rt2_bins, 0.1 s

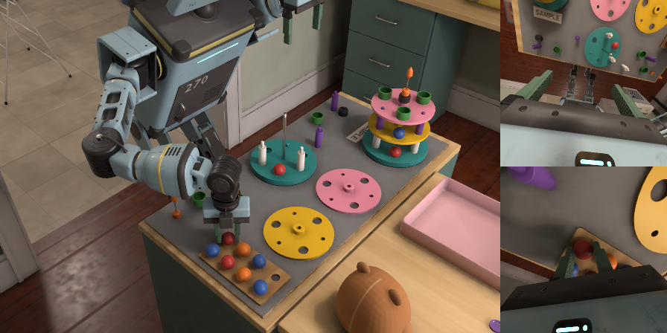R 568 -365 38, 0 0 -100, 71 70 0, 35. L 426 74 396, 0 0 -100, 0 -100 0, 110. Base. Camera 1229 -957 1022, -53 55 -65, 72 69 -1

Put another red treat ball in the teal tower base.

0 128 129 131 128 128 128 179 128 128 128 128 128 128 0 128 128 128
